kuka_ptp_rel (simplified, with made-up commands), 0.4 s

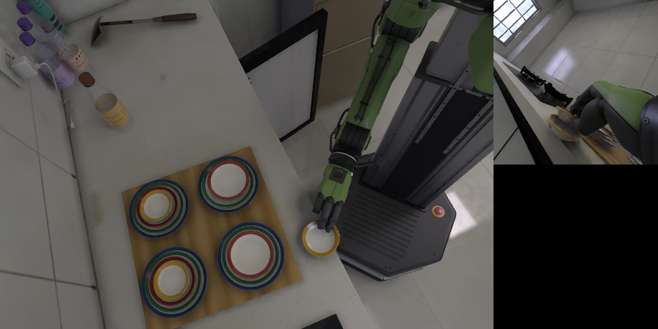R joints -38 6 102 21 5, 343 -176 446, 74 4 -67, 67 4 75, 0, tips 15 38 124, 25 52 125, 7 52 126, -10 43 56. Torso joints 792. Base. Camera 570 -157 1254, -31 -29 -90, -48 87 -11

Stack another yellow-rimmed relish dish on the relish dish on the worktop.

PTP_REL {A1 0.04, A2 -0.14, A3 -0.07, A4 0.02, A5 -0.14}
GRIP(9.6)
SET_thumb({thumb_x -0.7, thumb_y -10.9, thumb_z 1.4})
SET_index({index_x 0.7, index_y 8.3, index_z 0.3})
SET_middle({middle_x -0.3, middle_y 9.8, middle_z 0.5})
SET_ring({ring_x 0.0, ring_y -1.3, ring_z 2.0})
